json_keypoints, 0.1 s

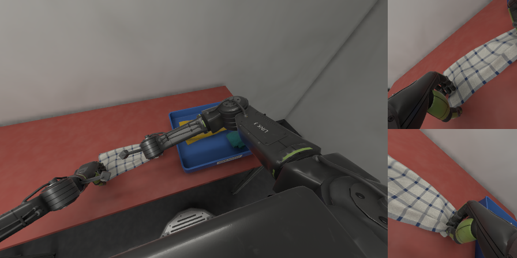R 458 63 22, -1 0 -100, 100 1 -1, 0, tips 15 37 124, 21 49 125, 5 50 125, -13 47 121, -28 49 109. L 401 300 25, 6 1 -100, -99 -12 -6, 40, tips 15 -17 125, 21 -73 125, 4 -72 125, -13 -73 121, -28 -75 109. Base. Camera 95 -20 608, 59 -19 -78, -30 -96 0
{"right": {"points": [459.8, 62.4, 141.8, 448.3, 62.7, 21.9, 468.3, 63.0, 21.6], "thumb": [15.0, 37.3, 124.1], "index": [21.1, 49.5, 125.2], "middle": [4.8, 50.3, 125.0], "ring": [-12.8, 46.7, 121.2], "little": [-27.8, 48.5, 109.1]}, "left": {"points": [394.5, 298.2, 145.2, 371.6, 296.4, 23.6, 431.3, 303.5, 27.2], "thumb": [15.3, -17.3, 125.0], "index": [21.2, -72.7, 125.4], "middle": [4.2, -72.4, 125.1], "ring": [-12.7, -72.9, 121.4], "little": [-27.6, -74.8, 109.4]}, "base": [0.0, 0.0, 0.000]}

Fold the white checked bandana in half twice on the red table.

{"right": {"points": [459.7, 62.2, 141.9, 448.2, 62.6, 22.0, 468.2, 62.9, 21.8], "thumb": [17.6, 57.8, 116.0], "index": [19.8, 38.2, 120.2], "middle": [4.4, 45.5, 122.9], "little": [-27.8, 49.1, 109.0]}, "left": {"points": [408.2, 296.2, 150.3, 382.0, 294.1, 29.7, 439.3, 300.9, 30.9], "thumb": [15.3, -20.4, 124.5], "middle": [4.2, -73.0, 124.9], "ring": [-12.4, -73.4, 122.1], "little": [-28.2, -74.5, 109.3]}, "base": [0.0, 0.1, 0.000]}
